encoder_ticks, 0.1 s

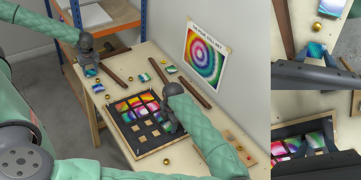R joints 68 29 -93 104 -112 82 81, 679 9 33, 0 0 -100, -6 -100 0, 57. L joints 37 83 -66 116 71 -66 -59, 540 550 19, 0 0 -100, -100 7 0, 53. Torso joints 781. Base. Camera 144 -589 1029, 37 61 -70, 85 -52 -1
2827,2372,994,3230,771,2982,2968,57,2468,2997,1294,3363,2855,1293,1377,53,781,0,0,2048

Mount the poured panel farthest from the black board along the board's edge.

2840,2378,1005,3246,786,2999,2973,57,2477,3010,1306,3381,2868,1276,1380,43,781,0,0,2048
